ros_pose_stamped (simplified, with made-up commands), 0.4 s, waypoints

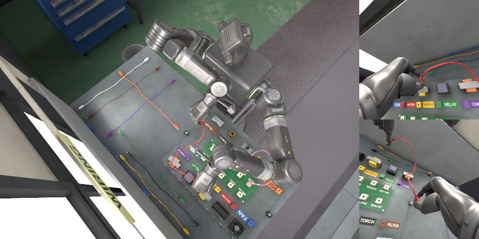R 352 72 218, 1 11 -99, 98 -18 -1, 1, tips 15 34 125, 16 57 126, 7 45 63, -10 43 56, -22 42 51. L 556 246 218, 4 -11 -99, -95 -31 0, 1, tips 15 -35 124, 16 -58 126, 6 -45 62, -10 -43 56, -22 -41 51. Base. Camera 639 244 1169, -22 -25 -94, -72 69 -1
right_pose: {position: {x: 0.3518, y: 0.0717, z: 0.2181}, orientation: {x: -0.768, y: -0.638, z: -0.039, w: 0.039}}
right_gripper: {position: 0.0015}
right_thumb: {thumb_x: 0.0147, thumb_y: 0.0344, thumb_z: 0.1245}
right_index: {index_x: 0.0159, index_y: 0.0567, index_z: 0.1257}
right_middle: {middle_x: 0.0066, middle_y: 0.0451, middle_z: 0.0629}
right_ring: {ring_x: -0.0103, ring_y: 0.0428, ring_z: 0.0563}
right_little: {little_x: -0.0220, little_y: 0.0420, little_z: 0.0512}
left_pose: {position: {x: 0.5561, y: 0.2461, z: 0.2180}, orientation: {x: 0.809, y: -0.585, z: 0.050, w: 0.034}}
left_gripper: {position: 0.0013}
left_thumb: {thumb_x: 0.0153, thumb_y: -0.0353, thumb_z: 0.1245}
left_index: {index_x: 0.0157, index_y: -0.0582, index_z: 0.1258}
left_middle: {middle_x: 0.0064, middle_y: -0.0450, middle_z: 0.0624}
left_ring: {ring_x: -0.0097, ring_y: -0.0428, ring_z: 0.0563}
left_little: {little_x: -0.0219, little_y: -0.0414, little_z: 0.0513}
base: {forward: 0.0000, left: 0.0000, turn_left: 0.000}

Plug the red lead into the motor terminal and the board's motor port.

right_pose: {position: {x: 0.3857, y: 0.1212, z: 0.2008}, orientation: {x: -0.654, y: -0.737, z: -0.105, w: 0.138}}
right_gripper: {position: 0.0005}
right_thumb: {thumb_x: 0.0167, thumb_y: 0.0515, thumb_z: 0.1190}
right_index: {index_x: 0.0194, index_y: 0.0396, index_z: 0.1186}
right_middle: {middle_x: 0.0066, middle_y: 0.0451, middle_z: 0.0627}
right_ring: {ring_x: -0.0107, ring_y: 0.0423, ring_z: 0.0558}
right_little: {little_x: -0.0214, little_y: 0.0412, little_z: 0.0514}
left_pose: {position: {x: 0.5243, y: 0.3385, z: 0.2001}, orientation: {x: 0.904, y: -0.391, z: 0.161, w: 0.067}}
left_gripper: {position: 0.0005}
left_thumb: {thumb_x: 0.0170, thumb_y: -0.0439, thumb_z: 0.1222}
left_index: {index_x: 0.0167, index_y: -0.0502, index_z: 0.1228}
left_middle: {middle_x: 0.0063, middle_y: -0.0450, middle_z: 0.0633}
left_ring: {ring_x: -0.0098, ring_y: -0.0430, ring_z: 0.0561}
left_little: {little_x: -0.0214, little_y: -0.0408, little_z: 0.0518}
base: {forward: 0.0000, left: 0.0003, turn_left: 0.000}
